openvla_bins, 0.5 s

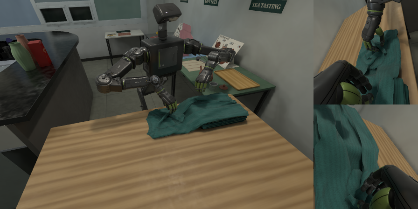R 95 31 953, 10 81 58, 82 26 -51, 18, tips 15 32 123, 21 65 125, 4 66 125, -12 67 122, -28 69 109. L 287 -103 955, 3 78 62, 69 -47 55, 4, tips 15 -37 124, 21 -56 125, 4 -57 125, -12 -57 122, -28 -59 109. Base. Camera 1488, -3 -78 -63

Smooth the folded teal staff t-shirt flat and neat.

132 144 151 122 144 128 65 128 128 128 128 128 128 128 128 128 128 128 128 128 128 128 128 128 128 128 128 128 12 128 128 128 128 128 128 128 128 128 128 128 128 128 128 128 128 128 128
